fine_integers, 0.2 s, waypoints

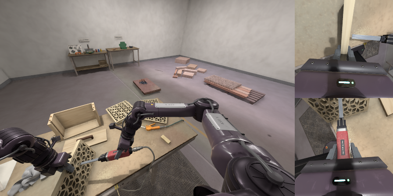R 445 -31 180, -4 52 -85, 89 -38 -27, 42. L 489 204 160, -7 -20 -98, -34 -92 21, 18. Base. Camera 134 -42 730, 72 -39 -57, -48 -88 0
44482,-3099,18021,-22425,-13764,-3370,4213,48854,20396,16023,28837,-5203,-531,1783,0,0,0

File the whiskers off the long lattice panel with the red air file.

44491,-3023,18197,-22410,-13762,-3327,3262,48893,20393,15995,28849,-5205,-501,0,4,13,3
